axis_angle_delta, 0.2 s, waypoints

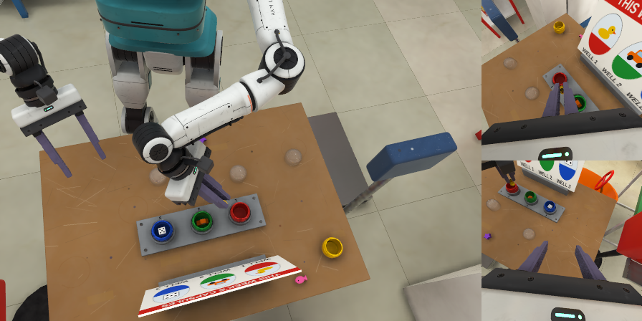R 510 -92 141, 43 34 -84, 62 -78 0, 71. L 563 230 103, 11 54 -83, 98 -19 0, 10. Base. Camera 835 212 925, -42 6 -91, -5 99 9

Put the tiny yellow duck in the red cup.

right position: 0.1 0.0 -0.1
left position: 0.0 1.4 -0.3; rotation: -0.13 0.02 0.99 9.1; gripper: 0.8
base: 0.0 0.0 0.0
